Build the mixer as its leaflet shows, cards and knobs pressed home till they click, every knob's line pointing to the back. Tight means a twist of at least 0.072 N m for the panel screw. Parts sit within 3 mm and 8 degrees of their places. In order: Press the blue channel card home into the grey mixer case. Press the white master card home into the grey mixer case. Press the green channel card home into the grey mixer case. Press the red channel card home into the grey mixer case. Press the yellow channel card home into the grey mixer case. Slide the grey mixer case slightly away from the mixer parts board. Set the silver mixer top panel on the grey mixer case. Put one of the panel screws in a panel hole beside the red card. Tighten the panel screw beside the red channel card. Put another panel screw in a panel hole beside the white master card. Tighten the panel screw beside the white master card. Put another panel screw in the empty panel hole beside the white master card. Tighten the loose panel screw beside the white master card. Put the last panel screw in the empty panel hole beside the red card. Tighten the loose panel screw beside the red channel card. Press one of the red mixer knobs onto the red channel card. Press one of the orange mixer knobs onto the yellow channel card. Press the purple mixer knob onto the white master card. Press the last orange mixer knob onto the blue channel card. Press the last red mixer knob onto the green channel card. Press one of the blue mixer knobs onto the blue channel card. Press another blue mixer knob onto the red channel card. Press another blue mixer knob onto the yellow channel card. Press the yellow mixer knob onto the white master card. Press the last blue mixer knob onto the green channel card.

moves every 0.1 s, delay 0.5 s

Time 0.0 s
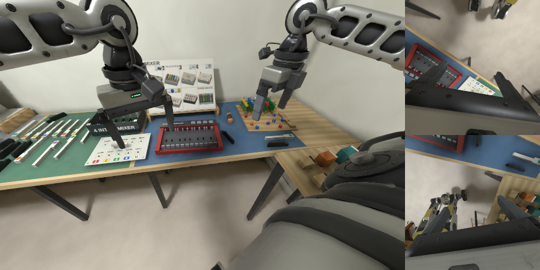C541 R547556333500600500583500555110e605519294 L464558308500600500417500445110e414511256 E467540

hold
B501500497
B503500488
B506500476
B509500463
R501500500 L501500501 B511499452
B513499443
B516499435
R501500500 B517499429
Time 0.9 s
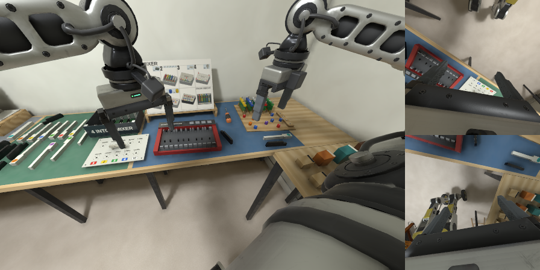C541 R547556333500600500583500555110e604519294 L464558308500600500417500445110e414511255 E467540

B518499424
L501500500 B518499422
B519499421
B518499423
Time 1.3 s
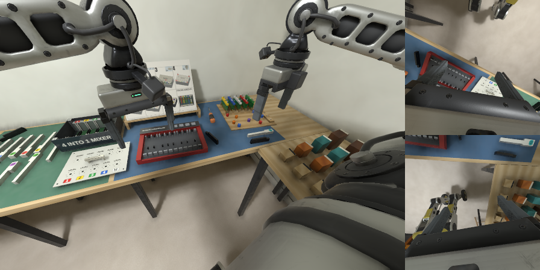C541 R547556333500600500583500555110e604519295 L464558309500600500417500445110e414511254 E467540

B518499427
B516499433
B514499441
B512499450
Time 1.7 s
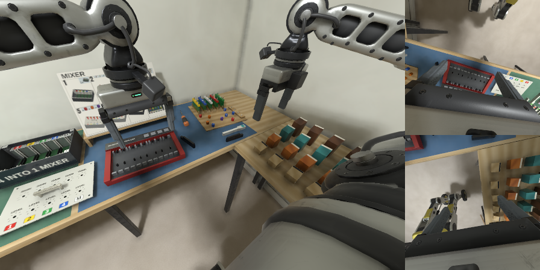C541 R547556333500600500583500555110e603519295 L464558309500600500417500445110e414511253 E467540

B510499460
R499500500 B507500471
L499500499 B504500483
R499500500 B502500492
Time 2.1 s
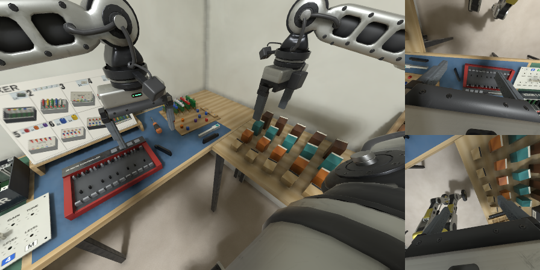C541 R547556333500600500583500555110e604519295 L464558308500600500417500445110e414511254 E467540

R499500500 B504500491
B509500482
B516500470
B522499459
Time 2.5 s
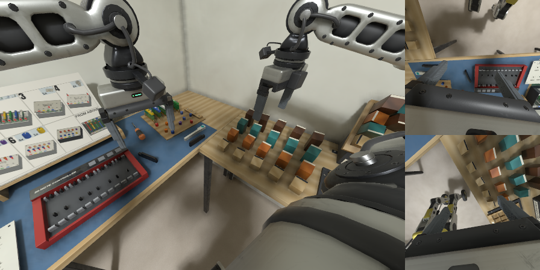C541 R547556333500600500583500555110e605519294 L464558308500600500417500445110e414511256 E467540

R501501500 B527499448
B532498440
R501500500 L501500501 B535498433
B538497427
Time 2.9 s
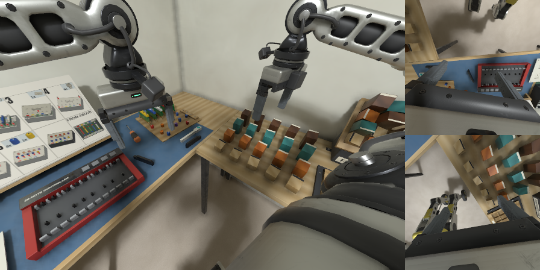C541 R547556333500600500583500555110e604519294 L464558308500600500417500445110e414511255 E467540

B540497423
R501500500 B541497421
B541497420
B541497421
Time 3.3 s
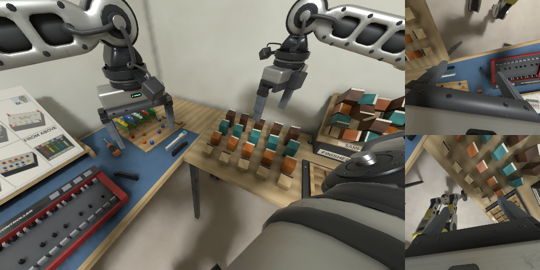C541 R547556333500600500583500555110e604519294 L464558308500600500417500445110e414511253 E467540

B540497424
B537498429
B534498435
B530498442
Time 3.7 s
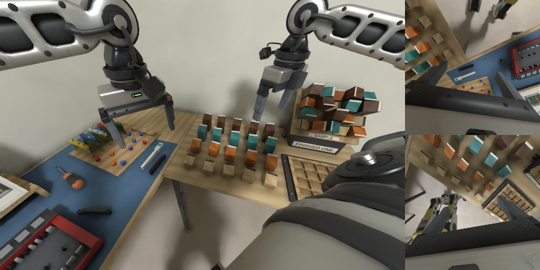C541 R547556333500600500583500555110e605519293 L464558309500600500417500445110e415511257 E467540

B525498450
R500500500 B520499460
L500500499 B515500471
L499500499 B509500482
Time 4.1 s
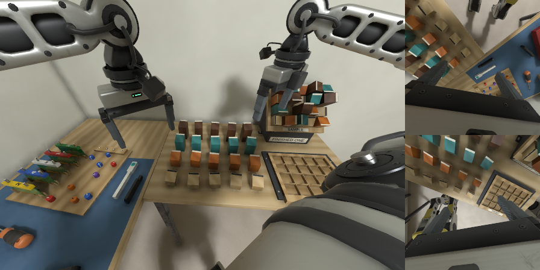C541 R547556333500600500583500555110e604519294 L464558308500600500417500445110e415511253 E467540

R499500500
R499500500
hold
hold
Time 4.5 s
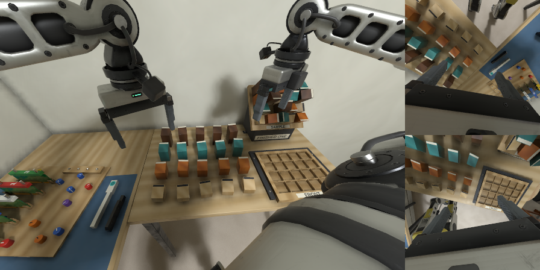C541 R547556333500600500583500555110e605519293 L464558308500600500417500445110e414511255 E467540

L499500500
hold
hold
hold
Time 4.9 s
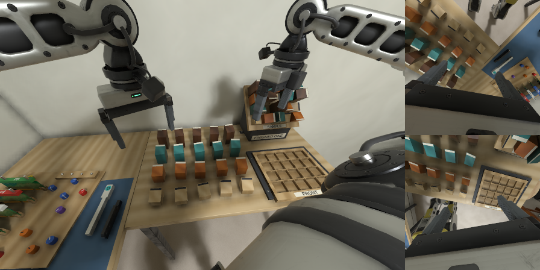C541 R547556333500600500583500555110e605519294 L464558308500600500417500445110e414511257 E467540

R500503500 L500503500
R500510500e500509500 L500510500e500509500
R500518500e500518500 L500518500e500518500
R500523500e500523500 L500524500e500523500
R500524500e500522499 L500524500e500523500
R500522500e500522500 L500522500e500523500
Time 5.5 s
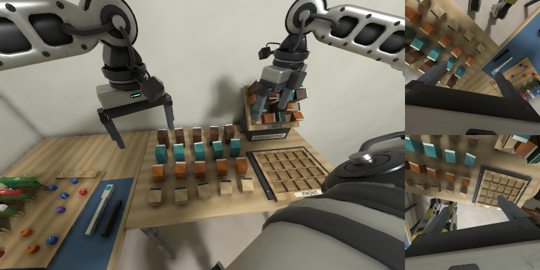C541 R547556333500600500583500555110e605519294 L464558308500600500417500445110e414511256 E467540

R501516500e500521501 L500515500e501519500
R500507500 L500507500
hold
hold
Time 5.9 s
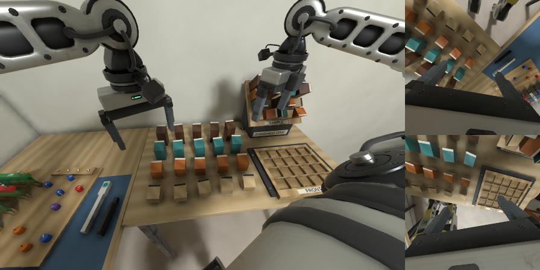C541 R547557333500600500583500555110e605519294 L464559308500600500417500445110e414511256 E467540

R500501500
hold
E502500
E515499
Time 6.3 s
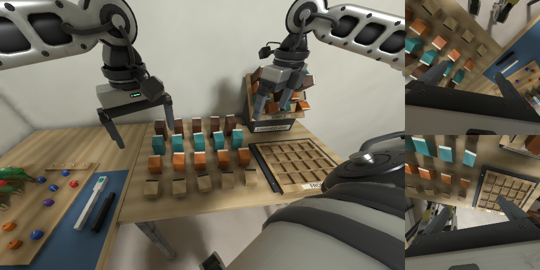C541 R547556333500600500583500555110e605519294 L464558308500600500417500445110e414511256 E467540

E541498
E574497
E606495
E632494
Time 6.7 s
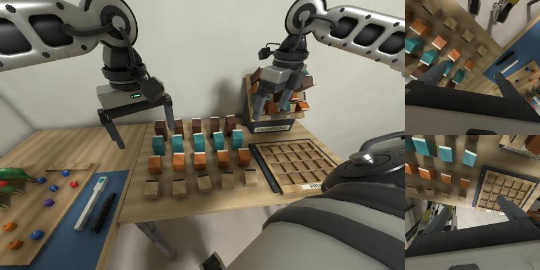C541 R547556333500600500583500555110e605519294 L464558308500600500417500445110e414511256 E467540

E648493
E654493
E648494
E631494
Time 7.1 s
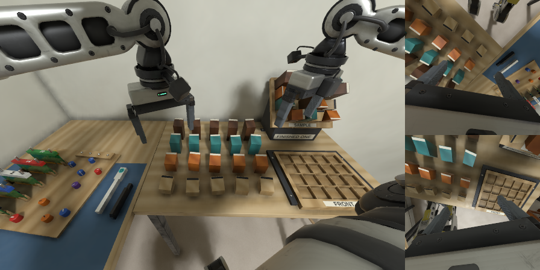C540 R567557321500600500592500538110e616520272 L480559313500600500408500462110e422511272 E478540

E604495
E570497
hold
hold
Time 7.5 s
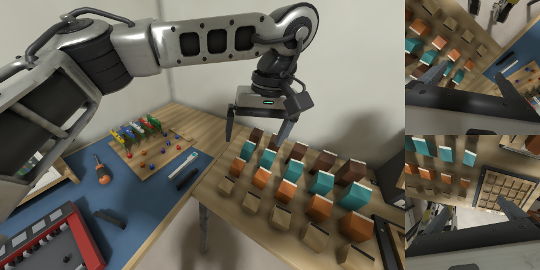C539 R614557253500600500595500470110e619520184 L542559303500600500405500530110e470512309 E518538

hold
hold
hold
hold
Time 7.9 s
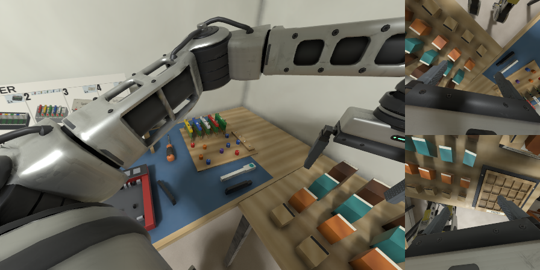C538 R617558211500600500579500438110e598521144 L567560282500600500421500561110e502513313 E538537

hold
L494503511500489500460
L486505523500476500460
L479508536500465500460
L475510542500457500460
L473511545500453500468
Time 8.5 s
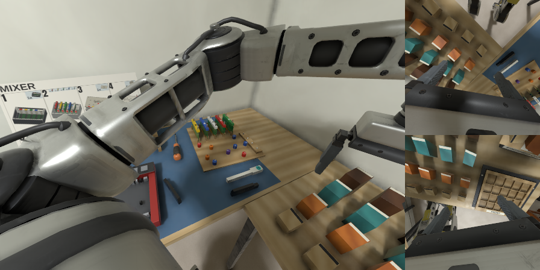C538 R616558207500600500577500436110e595521140 L569560280500600500423500564110e505513313 E540537

L472510546500453500500
L472510546500453500500e463501517
L472511546500452500500e463501514
L472510546500452500500e466501511
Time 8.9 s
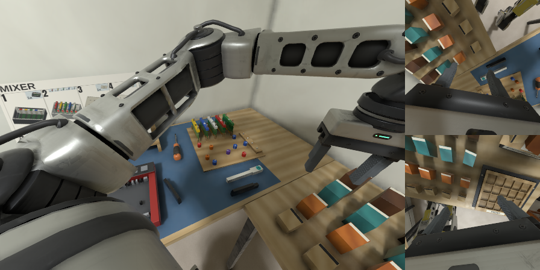C538 R616558207500600500577500436110e595521140 L561563294500600500402500521039e494513321 E540537

L472510546500453501500
L473510546500453500500
L473511546500452500500
L472511546500452500500
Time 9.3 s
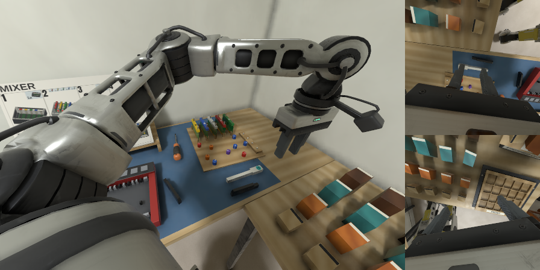C538 R616558207500600500577500436110e595521140 L550567311500600500408500461037e482514327 E540537

L472511546500453501500
L473510546500453501500e480502501
L473510546501453500500
L473510546501453500500
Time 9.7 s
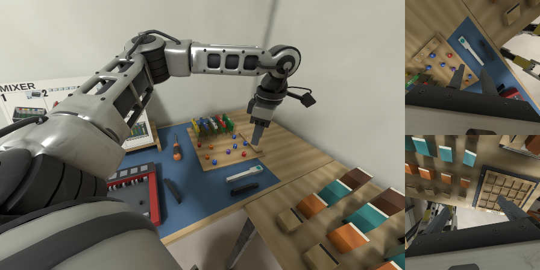C538 R616558207500600500577500436110e595521140 L538571330500600500455500411037e467516332 E540537

L472511546500453500500
L472511546500453500500
L472511545500453501500
L473511545501452501500
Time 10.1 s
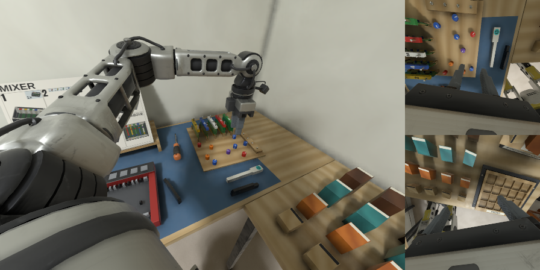C538 R616558207500600500577500436110e595521140 L525576353500600500532500405037e455518333 E540537

L473511546501453500500
L473511546501454500500
L475511542500456500500
L482513530500468500500
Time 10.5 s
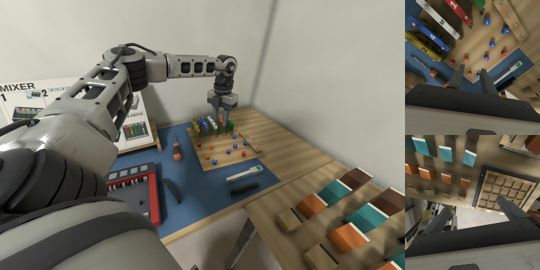C538 R616558207500600500577500436110e596521140 L514580370500600499581499441037e452521334 E540537

L491514517501482500500
L497509508501493501500
hold
L500500500
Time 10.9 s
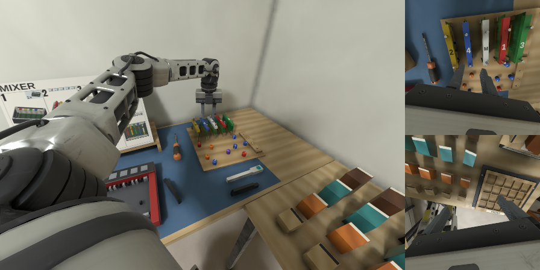C538 R616557207500600500577500436110e596521140 L503585389500600500600500507037e455525335 E540537

hold
L500502500
L500511500
L500521499
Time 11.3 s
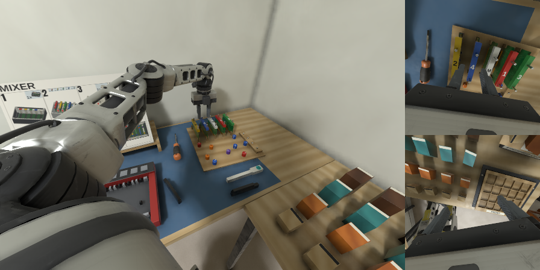C538 R616557207500600500577500436110e595521140 L498590396500600500595500531037e460530335 E540537

L500525499
L500521500
L500512500
hold
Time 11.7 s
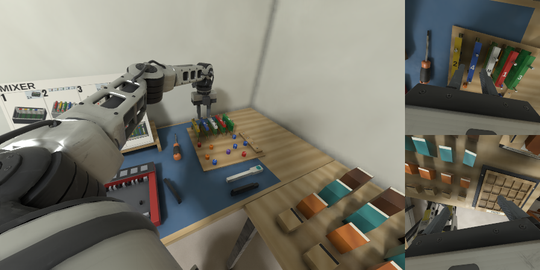C538 R616558207500600500577500436110e595521140 L498590396500600500595500531037e461530335 E540537

hold
L500500500501500500464
hold
hold
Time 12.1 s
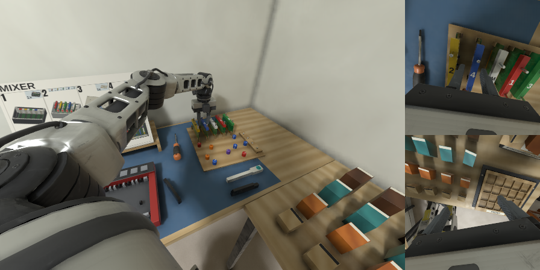C538 R616558207500600500577500436110e595521140 L498600396500600500595500531037e461534335 E540537

hold
hold
hold
L500489500
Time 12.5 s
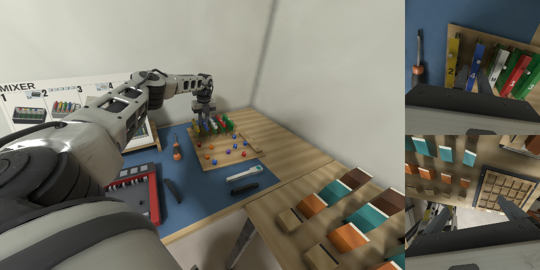C538 R616558207500600500577500436110e595521140 L498600396500600501595500531015e460534335 E540537

L500476500
L500461500
L500453498
L496448492499501500500e489473496
L491451483e476470494
L485469472499501500500
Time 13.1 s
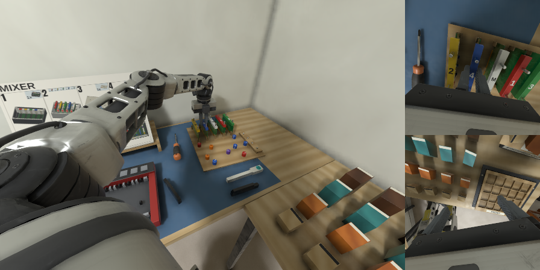C538 R616558207500600500577500436110e595521140 L498597396500600501595500531015e459532335 E540537

L481490463499502500500
L477500457499503500500
L474500449498503499500
L471500442498503499500
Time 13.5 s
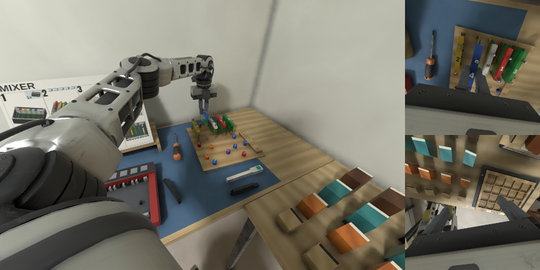C538 R616558207500600500577500436110e595521140 L498580394500600501595500530015e457524334 E540537

L469500439498503500500
L469500439498503500500
L469500439498503500500
L469500439498503500500
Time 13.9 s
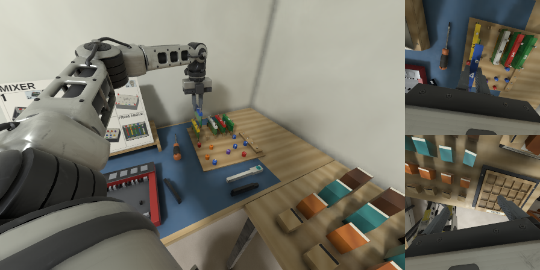C538 R616558207500600500577500436110e595521140 L489572377500600500596500527015e431520329 E540537

L468500439498503500500
L466500443498503500500
L457501458498504500500e472539461
L452501473497505500500e475534458
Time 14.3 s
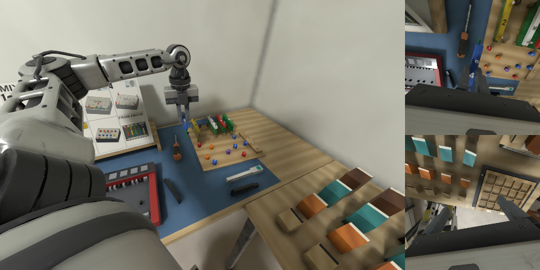C538 R616558207500600500577500436110e595521140 L476572352501600498597499522015e410529318 E540537

L460501483497505500500e481517463
L472500489e485500471
L486499495
hold
